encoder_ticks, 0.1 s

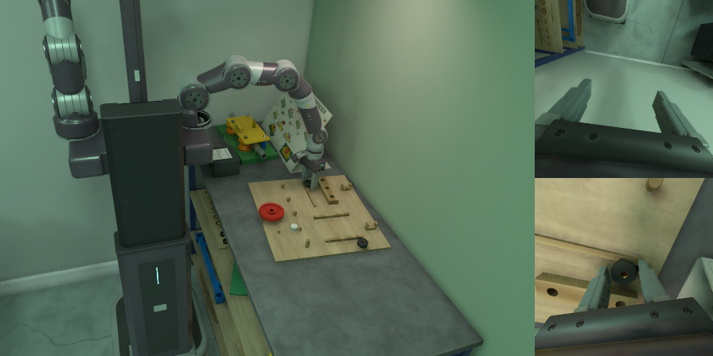R joints 99 63 19 72 -1 27 -28, -14 -638 35, 0 1 -100, 94 34 0, 44. L joints 4 7 7 114 0 53 -4, 386 207 367, 0 0 -100, 0 100 0, 94. Torso joints 900. Base. Camera -1322 80 1082, 76 -31 -58, -32 -94 8
3178,2760,2259,2872,2041,2350,1724,44,2089,2128,2125,3341,2049,2647,2006,94,900,0,0,2048

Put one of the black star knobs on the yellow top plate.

3178,2761,2259,2872,2040,2350,1724,44,2090,2128,2125,3341,2049,2647,2006,94,900,0,0,2048
